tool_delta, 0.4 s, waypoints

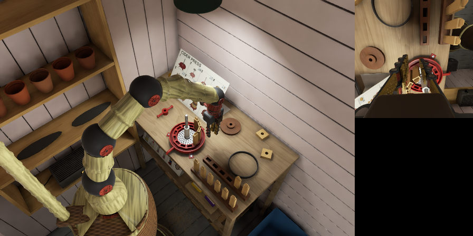R 116 1240 859, -1 100 0, -77 -1 -64, 28. Base. Camera 1442, -4 79 61, 100 5 0

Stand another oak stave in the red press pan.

R648529508500501500500 B500500500
